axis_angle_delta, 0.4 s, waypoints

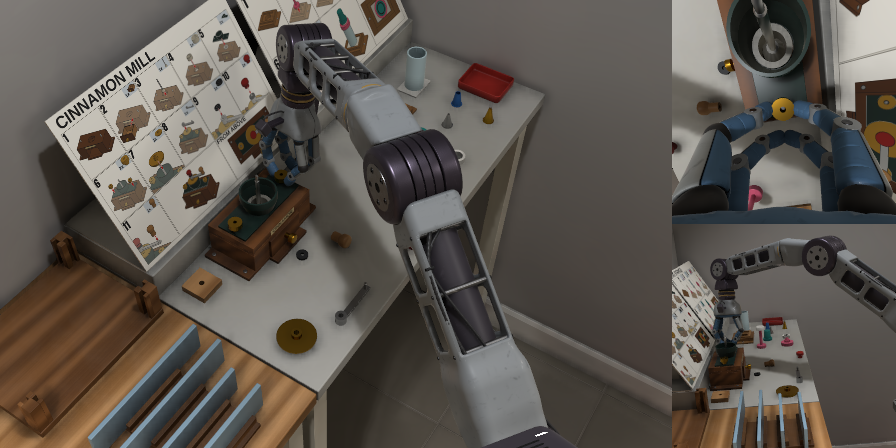R 924 -334 91, 2 21 -98, 99 -15 -1, 19, tips 18 -18 146, 18 17 146, -18 6 142, -18 -5 142. Camera 251 534 1194, 36 -55 -75, -83 -55 1

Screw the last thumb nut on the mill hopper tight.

position: -1.3 1.0 0.0; rotation: 0.00 0.00 -1.00 51.3; gripper: 0.4; thumb: 0.1 1.2 -0.5; index: 0.0 -1.9 -0.8; middle: 0.0 -0.7 -0.3; ring: 0.0 0.6 -0.2
